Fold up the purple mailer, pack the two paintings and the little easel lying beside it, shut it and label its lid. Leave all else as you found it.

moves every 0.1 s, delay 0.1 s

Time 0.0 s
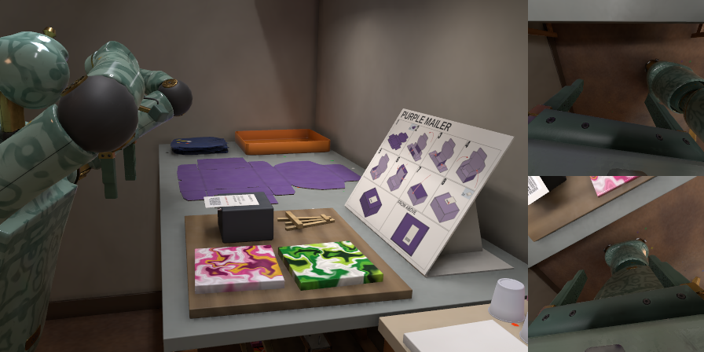C515 R438564462499600500500500400110e455520393 L392572600500600501500501400110e446532554

hold
R499498500 L499498500
R499494500e496493499 L499495500e498495499
R498489500e493486498 L498490500e497490498
R498485499500500499500e491481498 L498486500500500499500e496486498
R498482499e490478497 L498482500e495483496
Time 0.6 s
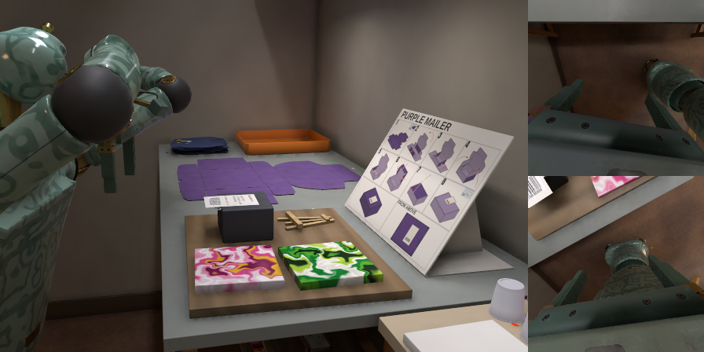C515 R438562462499600500500500400110e453517392 L392570600500600500500500400110e445529554

R499478500e488476498 L499478500e495480495
R499474500e487474498 L499474499e494477494
R499474500e487474498 L499474500e493476494
R499477500e489477498 L499477500e494479495
R500481500e491480498 L499481500e495483496
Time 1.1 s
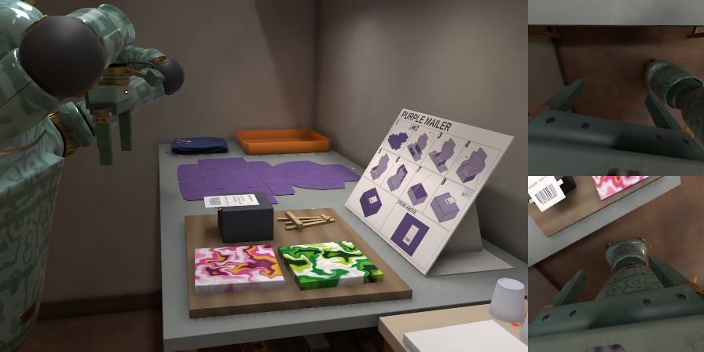C515 R437549462500600500500500400110e446504391 L392558600501600500500500400110e442518551

R500483499e492481499 L500483500e496484497
R499481499e491479499 L500481500e495482496
R499480500e491479499 L499480499e495481496
R499479500e491479500 L499479499e495481496
R500480500e492479499 L500480500e495481496
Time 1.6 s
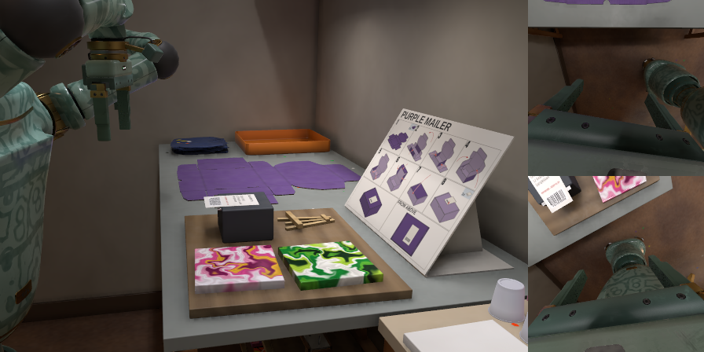C515 R437538462500600500500500400110e442492390 L391546600501600500500500400110e439508549

R500479500e492478499 L499479500e495480496
R499478500e491477500 L499477500e495479496
R499479500e491478500 L500479500e495480496
R500481499e493480500 L500481500e496482496
R500480499e493479500 L500480500e495481497
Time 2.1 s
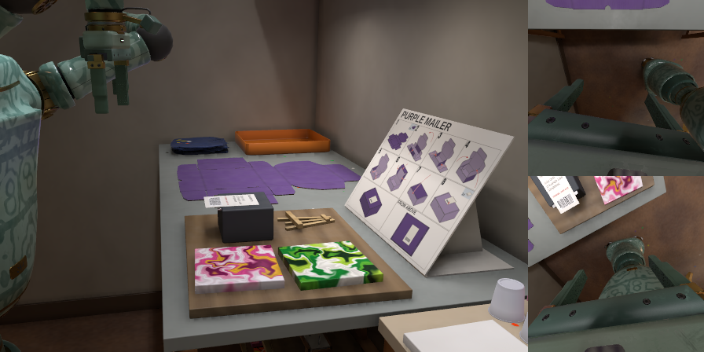C515 R437526462500600500500500400110e437480390 L391535600500600500500500400110e437497547

R500477500e491477500 L500477500e495479496
R499479500e492479500 L499478500e495480496
R500482500e494481500 L500481500e496483497
R501481500e494480500 L501480500e496482497
R500480500e494479500 L500480500e496481497
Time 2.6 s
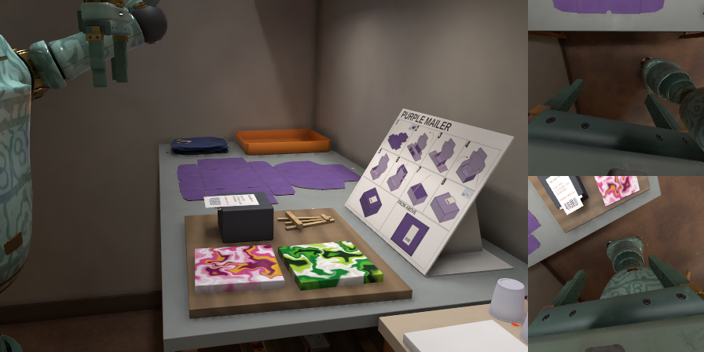C515 R437515462500600500500500400110e433469390 L392524600500600500500500400110e434486545

R499479499e493478500 L499479500e496480497
R500479499e493478501 L499478500e496480497
R501480500e494480501 L500479500e497482497
R501480500e495481501 L501480500e497483497
R500482500e495481501 L501482500e498483497
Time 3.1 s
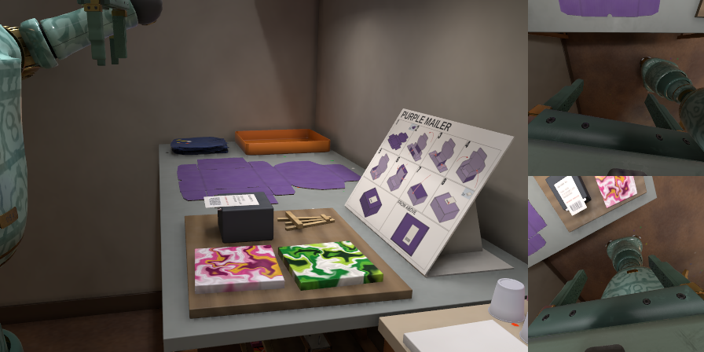C515 R437504462500600500500500400110e429457390 L392512600500600500500500400110e432476543

R500486500500500500500e497482500 L500486499e499486497
R500491500e498488500 L500491499e500491498
Re499494500 L500495500500500501500e500496499
hold
R500498499
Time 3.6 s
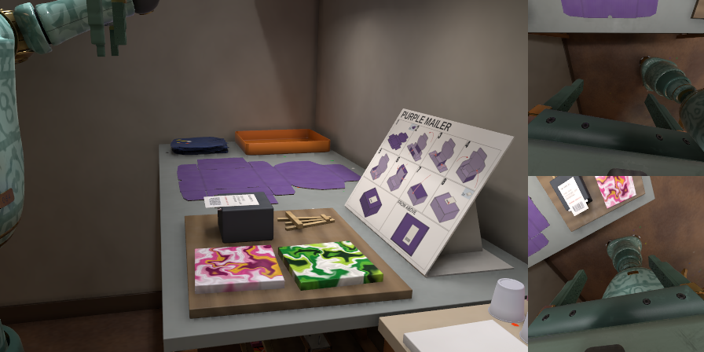C515 R438499462499600500500500400110e428450391 L392507600500600500500500400110e431470542

hold
R499498500
hold
hold
L498498500501499501500
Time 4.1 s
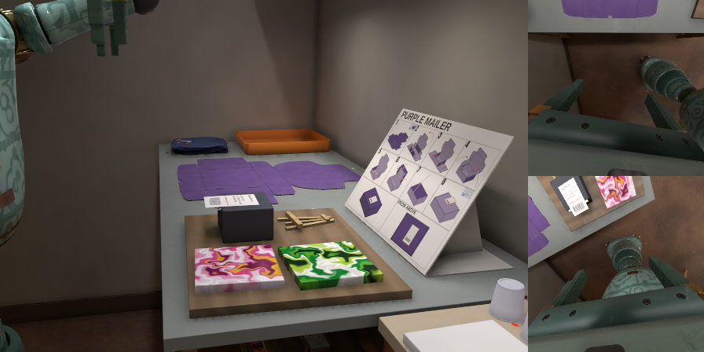C515 R438499462500600500500500400110e428450391 L392507600500600500500500400110e431470542

L495496500502498504500
L493493499502497507500
L491491499503495509500
L489488499504493512500
L487485499505492515500
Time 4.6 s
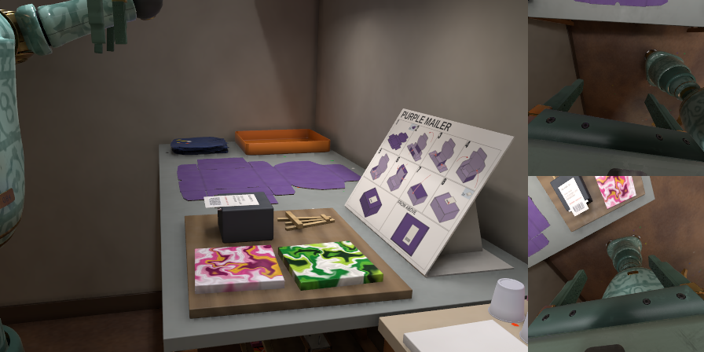C515 R438499462500600500500500400110e428450391 L389504600488599504506505400110e433473542

L487481497507492517500e507525499
L489478496509491519500e507531500
L491474494511489521500
L495471491512489523500
L499468487514489525500
